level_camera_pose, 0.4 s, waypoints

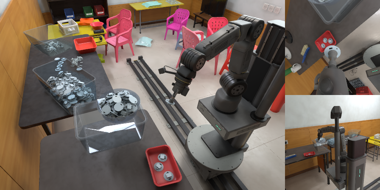R 116 529 576, -38 89 -26, 13 33 93, 0. Base. Camera 769, 0 65 76, 100 1 0
R529632394462589474513533593000 B500500500

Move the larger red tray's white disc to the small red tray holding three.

R529632394461588474513533593000 B499561499
